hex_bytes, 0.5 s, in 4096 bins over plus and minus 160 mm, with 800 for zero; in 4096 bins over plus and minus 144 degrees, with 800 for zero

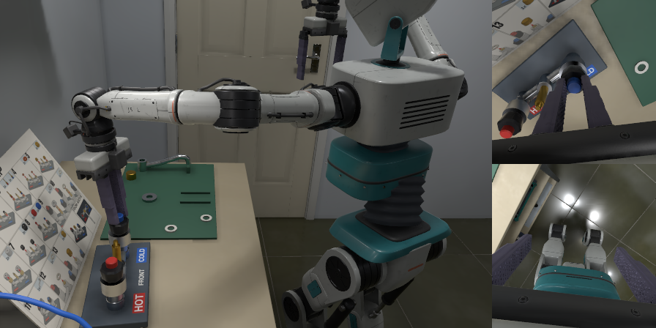R 243 323 1299, 0 100 0, 86 0 51, 128. L -259 549 808, 14 99 -5, 34 0 94, 24. Base. Camera 685, 3 45 89, 100 -6 0

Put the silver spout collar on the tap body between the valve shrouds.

800800800800800800000804854709800800800925800800800
